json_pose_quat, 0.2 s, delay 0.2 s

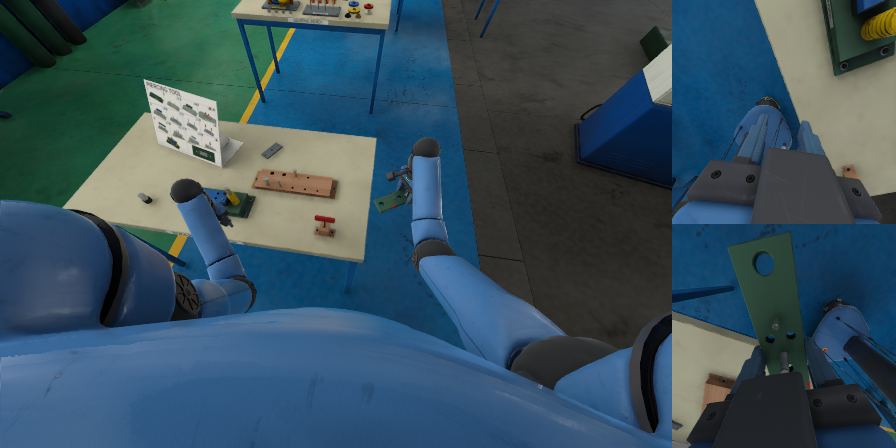R 629 -169 173, 0 0 -100, -84 -54 0, 56. L 395 477 144, 0 0 -100, 85 -52 0, 44. Base. Camera 97 9 875, 46 8 -88, 16 -99 0
{"right": {"position": [0.629, -0.169, 0.173], "rotation": [0.001, -0.877, 0.480, -0.001], "gripper": 0.056}, "left": {"position": [0.395, 0.477, 0.144], "rotation": [0.000, -0.872, -0.490, 0.000], "gripper": 0.044}, "base": [0.000, 0.000, 0.000]}

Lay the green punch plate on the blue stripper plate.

{"right": {"position": [0.628, -0.168, 0.179], "rotation": [0.001, -0.877, 0.480, -0.002], "gripper": 0.045}, "left": {"position": [0.393, 0.478, 0.144]}, "base": [0.015, 0.033, 0.101]}
